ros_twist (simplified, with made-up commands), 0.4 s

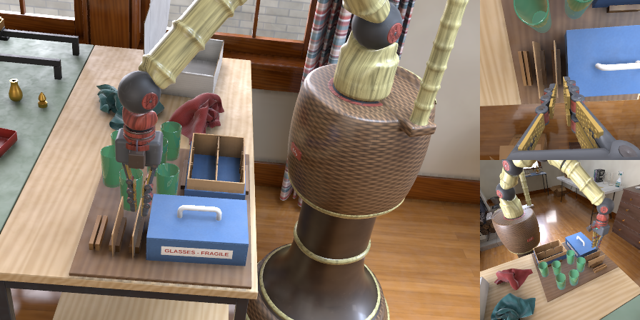R 704 226 897, -1 0 -100, -94 35 1, 13. Camera 928 1211 1729, -34 -75 -57, -93 35 11

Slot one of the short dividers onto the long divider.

twist: {linear: {x: 0.019, y: 0.017, z: -0.049}, angular: {x: 0.00, y: 0.00, z: 0.00}}
gripper: {position: 0.013}
